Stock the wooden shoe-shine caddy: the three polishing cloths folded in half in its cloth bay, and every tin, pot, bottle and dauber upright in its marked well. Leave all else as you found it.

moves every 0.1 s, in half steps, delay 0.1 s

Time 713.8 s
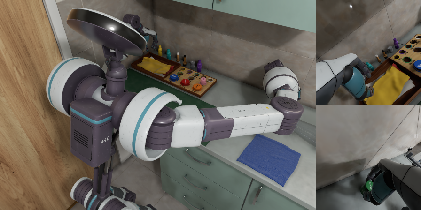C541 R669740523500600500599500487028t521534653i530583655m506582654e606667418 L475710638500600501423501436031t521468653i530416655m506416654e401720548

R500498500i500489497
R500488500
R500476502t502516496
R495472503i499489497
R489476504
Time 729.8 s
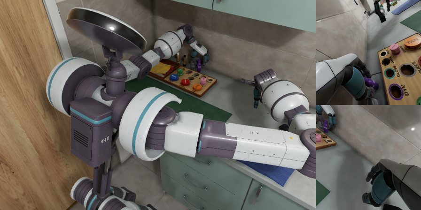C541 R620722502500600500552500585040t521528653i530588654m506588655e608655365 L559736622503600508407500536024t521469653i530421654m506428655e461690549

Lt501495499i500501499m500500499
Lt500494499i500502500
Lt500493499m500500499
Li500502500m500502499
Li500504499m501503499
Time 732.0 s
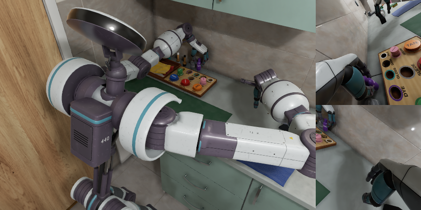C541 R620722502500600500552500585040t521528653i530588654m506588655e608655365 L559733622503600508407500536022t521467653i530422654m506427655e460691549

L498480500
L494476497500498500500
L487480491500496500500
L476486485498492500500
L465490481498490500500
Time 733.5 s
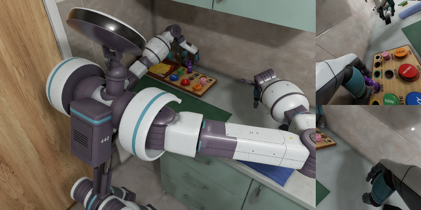C541 R620722502500600500552500585040t521528653i530588654m506588655e608655365 L542730613502600504402501519021t521466653i530422655m506427655e441712546

hold
hold
L500500500
hold
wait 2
L500500500
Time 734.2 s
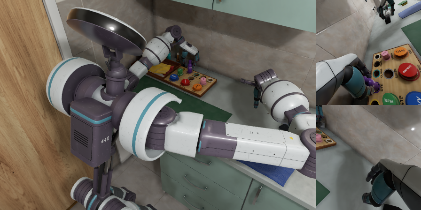C541 R620722502500600500552500585040t521528653i530588654m506588655e608655365 L542731613502600504402501519022t521467653i530422655m505427655e441713546

L498502502
L498504502
L500508500
L500508500
L500508500
L500508500
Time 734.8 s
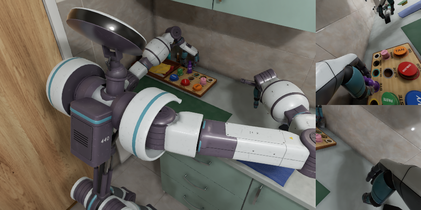C541 R620723502500600500552500585040t521528653i530588654m506588655e608655365 L542732613502600504402501519022t521467653i530422655m505427655e441713546

L500508500
L500508500
L500506500
hold
hold
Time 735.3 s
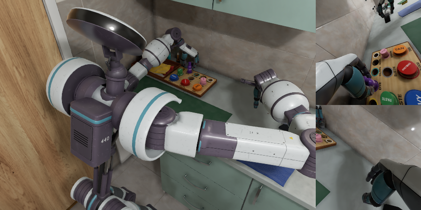C541 R620722502500600500552500585040t521528653i530588654m506588655e608655365 L542735613502600504402501519022t521467653i530422655m505427655e441714545

L500500500
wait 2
L500502500
L500506500t499496499i500503499m500501500
Lt500499500i500501500
Lt500501500i500499500m500499500
hold
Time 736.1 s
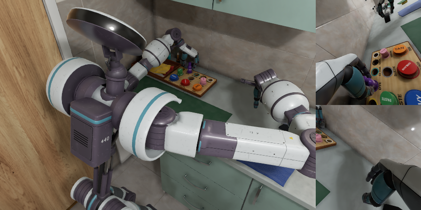C541 R620722502500600500552500585040t521528653i530588654m506588655e608655365 L542735613502600504402501519023t521467653i530421655m505427655e441714545

Lt500501500i500499500m500499500
Lt500501500i500499500m500498500
Lt500503500i500497500m500496500
Lt501506500i500493500m500491500
Lt501505500i500494500m500489500
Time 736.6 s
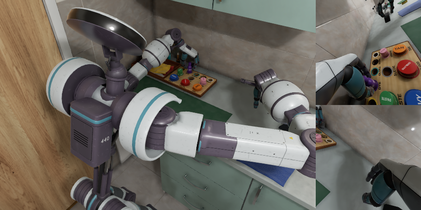C541 R620722502500600500552500585040t521528653i530588654m506588655e608655365 L542736613502600504402501519028t521470654i530419655m505424655e441714545

Lt501501500
Lt500498500
hold
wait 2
L500492500
L500482500
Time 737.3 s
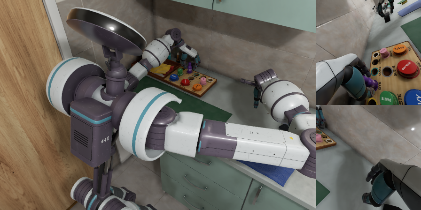C541 R620722502500600500552500585040t521528653i530588654m506588655e608655365 L542735613502600504402501519037t521471654i530414655m505414655e441714545

L502474500
L500472500
L500468500
L500464500
L500456500
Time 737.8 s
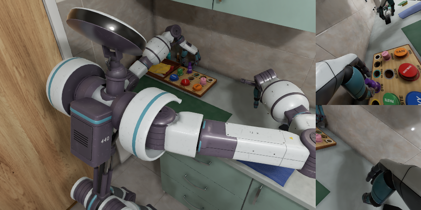C541 R620722502500600500552500585040t521528653i530588654m506588655e608655365 L542729613502600504402501519037t521471654i530414655m505414655e441712547

L500456500
L500468502500498500500
L498486502500496500500
L495494503500492500500
L493496507498486498500t500499500i500501500
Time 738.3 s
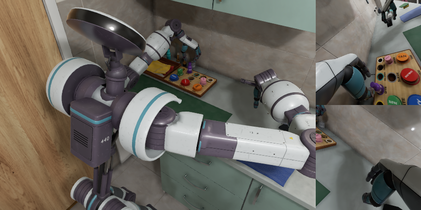C541 R620723502500600500552500585040t521528653i530588654m506588655e608655365 L542720613502600504402501517037t521471654i530414655m505414655e442709548

L492496509498482498500
L490496510498478500500
L488494512498474498500
L485496513500472498500t500499500m500501500
L485498513500470498500
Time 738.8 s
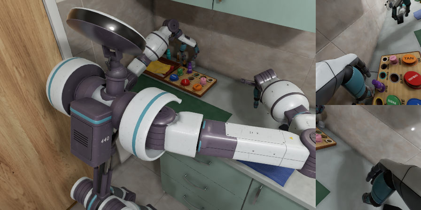C541 R620722502500600500552500585040t521528653i530588654m506588655e608655365 L539718616503600503400503500036t522470654i530414655m505414655e439712548

L485498515498466498500i500501500
L482498517498464498500
L482498517498464498500t500499500m500501500
L482498517498462498500e494524487
L482498517498462498500i500501500
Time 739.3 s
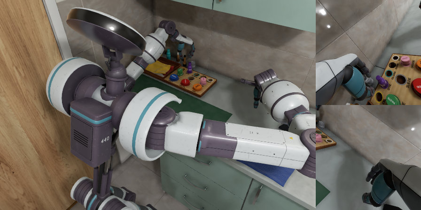C541 R620722502500600500552500585040t521528653i530588654m506588655e608655365 L535718621504600502406504465034t522469654i530415655m505415655e435718545

L485500515498464498500
R500498500 L484498517500464498500
L484500517500464498500
L485502515498466498500t500499500m500501500
L487500514498468498500
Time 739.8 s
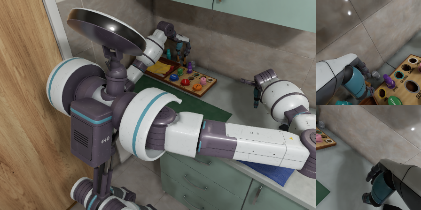C541 R620722502500600500552500585040t521528653i530588654m506588655e608656365 L531718625506600502422506438032t522469654i530416655m505416655e435721542

L489502514498470500500i500501500
L491500515500472500500
L491498515500472498500t499499500
L489500514500472498500
L491500515500472500500
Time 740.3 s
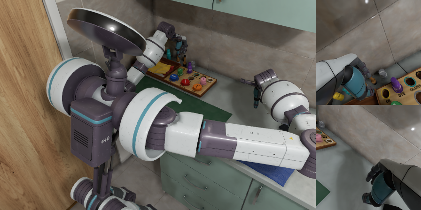C541 R620722502500600500552500585040t521528653i530588654m506588655e608656365 L527718630508600502445506417030t522467654i530417655m505416655e436723540

L493500517498472500500
L493500517498470498500t500499500i500501500m500501500
L493502517500470498500
L493502517500472500500m500501500e505492505
L495500517498472500500e504486509
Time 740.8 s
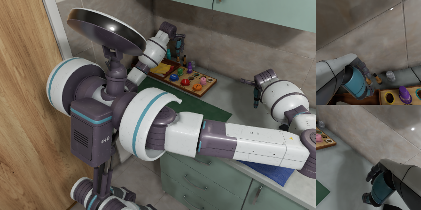C541 R620723502500600500552500585040t521528653i530588654m506588655e608656365 L525718634509600503470505405029t521466654i530418655m505417655e440722540

L494500519498472500500t500499500m500501500e509488506
L495502517498472498500e504486509
L494502519500472498500i500501500e495480517
L494498519500472498500e501480515
L494502519498472500500m500501500
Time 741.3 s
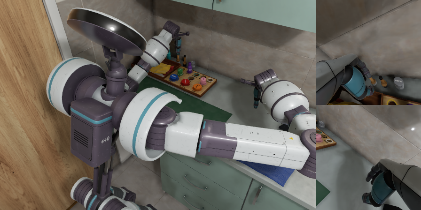C541 R620722502500600500552500585040t521528653i530588654m506588655e608655365 L524718639510599503493504400027t521466654i530418655m505418655e440719542

L499502518498472500500
L498500520500472498500e512478510
L496504520500472498500e501474518
L496504522498474498500t500499500i500501500e507474516
L498506520498476500500
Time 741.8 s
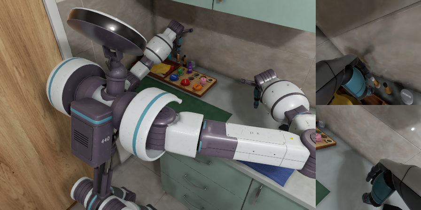C541 R620723502500600500552500585040t521528653i530588654m506588655e608655365 L523718644510599505520502402026t521466654i530419655m505419655e443713545

L501508518498478500500
L503508517500480500500
L501508515500482500500m500501500
L502508513500484498500
L500506512500486498500
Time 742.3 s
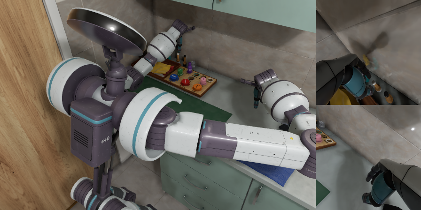C541 R620723502500600500552500585040t521528653i530588654m506588655e608655365 L523721649510599505539500408025t521465654i529420655m505419655e449708546

L500506510500488500500
L500504508500492500500
L501502504500496500500
L500502502
hold
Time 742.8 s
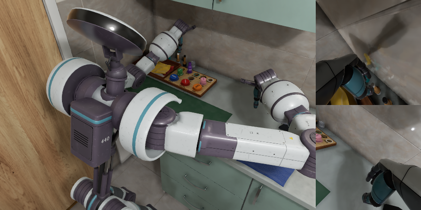C541 R620723502500600500552500585040t521528653i530588654m506588655e608655365 L523722652511599505548500412025t521465654i529420655m505420655e452705546

hold
L500500500500498500500
hold
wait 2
L504504501
L508510502
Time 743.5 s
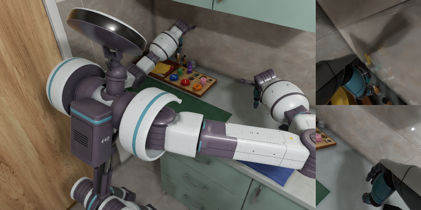C541 R620722502500600500552500585040t521528653i530588654m506588655e608655365 L523722652511599506549500413025t521465654i529420655m505420655e453705546

L510516502
L508520502
L504522501
L500522500
L498522502
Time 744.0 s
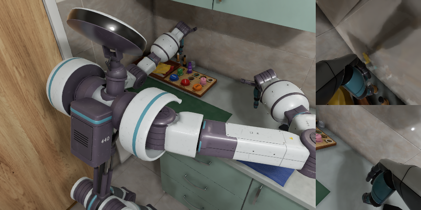C541 R620723502500600500552500585040t521528653i530588654m506588655e608655365 L525726652511599505548500412025t521465654i529420655m505420655e454705546

L498522502
L500524500
L500526500
L500520500
L500514500
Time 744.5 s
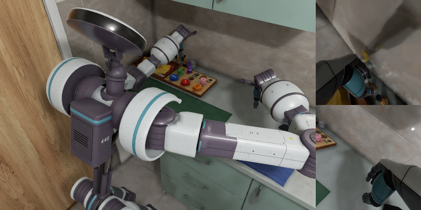C541 R620722502500600500552500585040t521528653i530588654m506588655e608655365 L524733652511599505548500413025t521465654i529420655m505420655e453708544

L500508500
hold
L500502500
hold
hold
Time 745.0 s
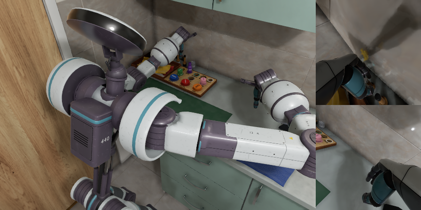C541 R620722502500600500552500585040t521528653i530588654m506588655e608655365 L524735652511599506548500413025t521465654i529420655m505420655e453708544

hold
Lt500497500i500502500m500502500
Lt500494500i500505500m500505500
Lt500494500i500505500m500505500
Lt500494500i500505500m500505500
Lt500494500i500506500m500505500
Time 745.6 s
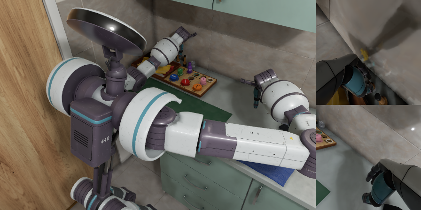C541 R620722502500600500552500585040t521528653i530588654m506588655e608655365 L524735652511599506548500413015t522459654i529424655m505425655e453708544

Lt500494500i500506500m500505500
Lt500494500i500506500m500506500
Lt500499500m500503500
Lt500495498i500503499m500501499
Lt500491497i500504498m501501498
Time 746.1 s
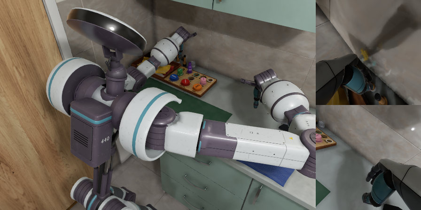C541 R620722502500600500552500585040t521528653i530588654m506588655e608655365 L524735652511599506548500413005t522455654i530431655m505430655e453708544

Lt501489496m501502498
Li500506498m501504498
hold
hold
L500490500
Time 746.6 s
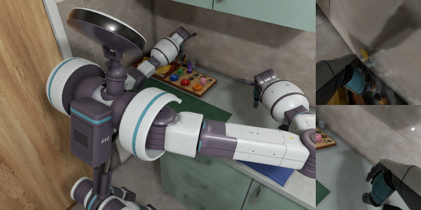C541 R620722502500600500552500585040t521528653i530588654m506588655e608655365 L524735652511599506548500413003t522453653i530431655m506429655e453708544

L500478500
L500468500
L498466498
L494462491
L489458482
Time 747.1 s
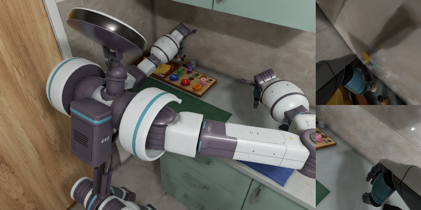C541 R620722502500600500552500585040t521528653i530588654m506588655e608655365 L524727651511599506548500413002t522453653i530432655m506429655e453707545

L487456471e481510503
L487456463500502500500
L495460460500510502500
L508462459500516502500
L519466455500526502500
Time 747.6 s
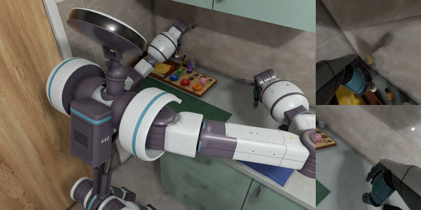C541 R620722502500600500552500585040t521528653i530588654m506588655e608656365 L522716643511599506544501410002t522453653i530432655m506429655e449710545

L526472452500532502500
L532478451498536500500
L536482452500538500500e479508504
L535492456500534500500e467500512
L532498459498532500500e476502508
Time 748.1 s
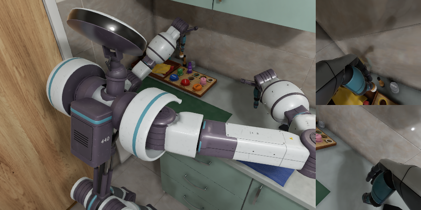C541 R620722502500600500552500585040t521528653i530588654m506588655e608655365 L530709629511599504513502401002t522453653i530432655m506429655e443714545

L532500461498530500500e490508498
L536502462500530500500e497512495
L538498462500530500500e499508496
L536498462500530500500
L536498462500530498500
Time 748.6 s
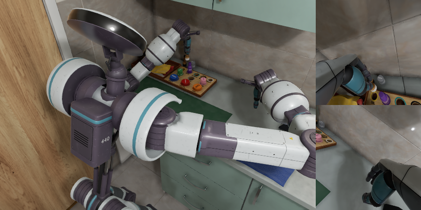C541 R620723502500600500552500585040t521528653i530588654m506588655e608656365 L539709619511599501487503401002t522453653i530432655m506429655e442715544

L537500464498530498500
L537500464498530500500t502492498m500505498
L537502464500530500500
L537504464500528500500
L539504465500528500500
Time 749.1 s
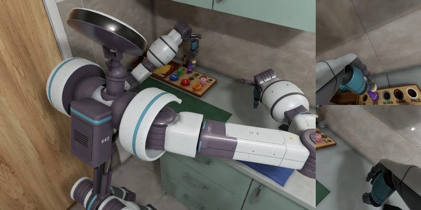C541 R620723502500600500552500585040t521528653i530588654m506588655e608656365 L550710608511599498458503409002t523453653i530432655m506429654e444717542

L539506465500530500500
L539512465500530498500e492492509
L539516467500530498500e482486517
L537518468500530500500e492490511
L537522466500530500500e504500499
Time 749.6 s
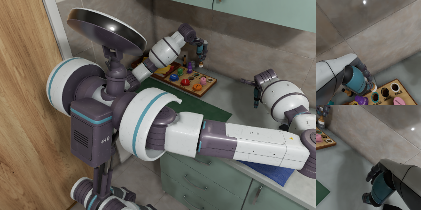C541 R620722502500600500552500585040t521528653i530588654m506588655e608655365 L560713599509600497434504425001t524452653i530433654m506429654e444714544

L537524464500528498500t498493498i500503499m500505498
L537526464500528498500
L537528466500528500500
L534530470500526500500e502494502
L530534471498524500500e491488513
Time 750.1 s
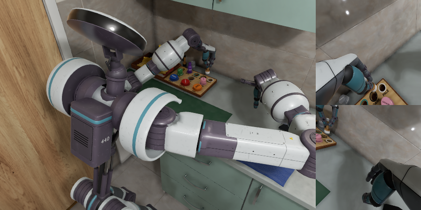C541 R620722502500600500552500585040t521528653i530588654m506588655e608656365 L570719590508600495418504443000t524452653i530433654m505429654e446716542

L518534481498516500500e490496508
L510532490498508498500e493506497
L505526495500504498500e495510493
L500518498
L498516500
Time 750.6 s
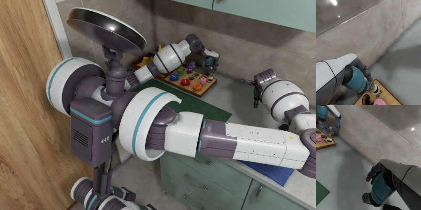C541 R620722502500600500552500585040t521528653i530588654m506588655e608655365 L573727586507600495412504452000t524452653i530433654m505429654e445715543

L500506502t497493498i499502499
hold
hold
L500500500t497495498i500502499m501505498
Lt497496499i500501500
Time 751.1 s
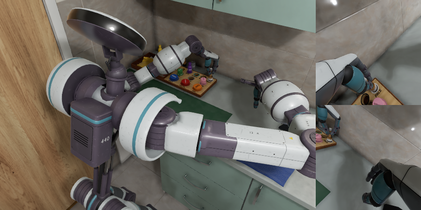C541 R620722502500600500552500585040t521528653i530588654m506588655e608655365 L573729586508600495413504452001t523452653i529433654m505429655e444716543

hold
Lm501504498
Lt497495498
L503500494508500502500
L506502491513500505500
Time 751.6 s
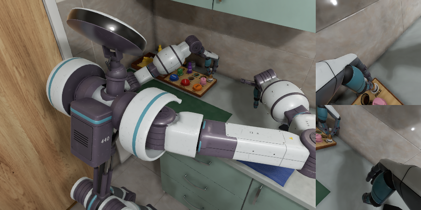C541 R620722502500600500552500585040t521528653i530588654m506588655e608655365 L573729586507600497413505452002t522453653i530433654m506428655e444716543

L505504493509500504500
L502504498
L500506500
L500508500
L500508500
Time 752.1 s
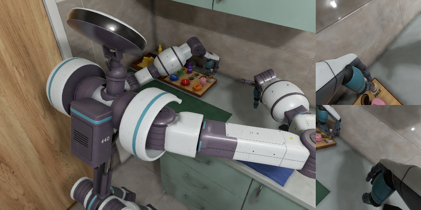C541 R620722502500600500552500585040t521528653i530588654m506588655e608655365 L574730585506600501412505452002t522453653i530434654m506428655e444716542

L500506500
L500506500
L500506500
L498506500
hold
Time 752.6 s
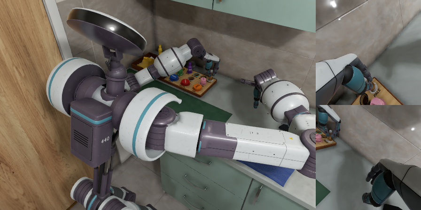C541 R620722502500600500552500585040t521528653i530588654m506588655e608655365 L574732585506600501412505452002t522453653i530434654m506428655e444717542

hold
hold
L500504500
L500508500
L500510500
L502508500t499496499i500499500m500504498
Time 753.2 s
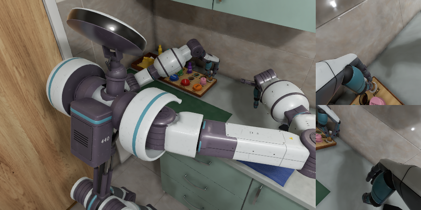C541 R620722502500600500552500585040t521528653i530588654m506588655e608655365 L574733585506600501412505452002t522453653i530434654m506428655e444718542

Lt500499500i500499500m500501500
L500502500t500501500m500499500
hold
Lt500501500i500499500m500499500
Lt500501500i500498500m500499500
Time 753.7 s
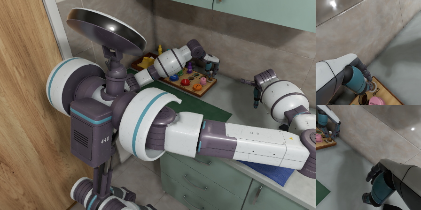C541 R620723502500600500552500585040t521528653i530588654m506588655e608655365 L574734585506600501412505452005t522454653i530433654m505427655e444718541

Lt500503500i500496500m500497500
Lt499508499i500490500m500493499
Lt499509499i500489500m500492499
Lt500507500m500495500
Lm500499500
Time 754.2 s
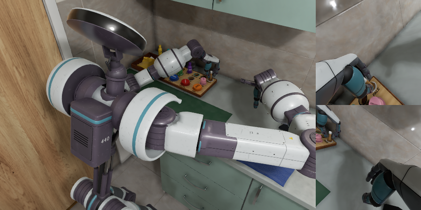C541 R620722502500600500552500585040t521528653i530588654m506588655e608655365 L574734585506600501412505452021t521462653i530422654m505419654e444718541

hold
Li500500501
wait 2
L500490500
L500478500
L500466500
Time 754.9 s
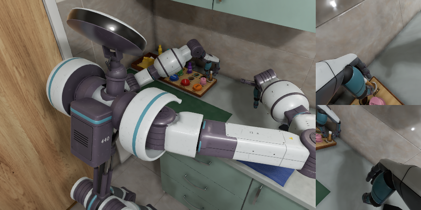C541 R620722502500600500552500585040t521528653i530588654m506588655e608655365 L574732586506600501412506452024t522464653i530420655m505419654e444717542

L500462500
L500452500
L500448500
L497462504500498500500
L493480507500494500500
